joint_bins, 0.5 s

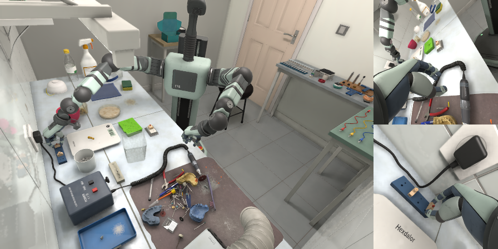R joints 117 27 13 53 36 -18 -7, 651 -485 32, 0 0 -100, 71 -70 0, 9, tips 13 23 104, 13 53 105, 5 38 53, -8 34 48. L joints 123 18 37 64 12 -75 -110, 554 112 115, 0 0 -100, 35 94 0, 24, tips 12 -21 105, 20 -58 105, 5 -58 105, -8 -34 55. Torso joints 576. Base. Camera 1197 128 728, -78 -6 -62, -16 98 11

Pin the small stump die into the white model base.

140 129 128 144 133 133 129 0 128 128 128 128 128 128 128 128 128 128 129 127 128 128 128 128 128 128 128 76 128 128 128 128 128 128 128 128 128 128 128 128 128 128 128 128
